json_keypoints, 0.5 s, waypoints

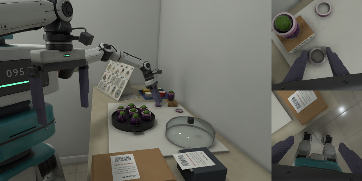R 302 41 257, 0 0 -100, 0 -100 0, 128. L 250 816 38, 41 8 -91, 18 -98 0, 53. Base. Camera 707 -259 455, -49 82 -28, 85 52 2
{"right": {"points": [302.0, 40.9, 377.3, 301.9, 115.0, 257.3, 301.9, -33.0, 257.2]}, "left": {"points": [200.7, 806.9, 147.3, 256.8, 780.1, 38.4, 243.9, 852.0, 38.5]}, "base": [0.0, 0.0, 0.000]}

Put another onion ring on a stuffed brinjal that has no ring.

{"right": {"points": [301.9, 40.9, 377.2, 301.9, 114.9, 257.2, 301.9, -33.1, 257.2]}, "left": {"points": [200.7, 806.8, 139.0, 256.2, 783.2, 30.0, 244.3, 849.2, 30.3]}}
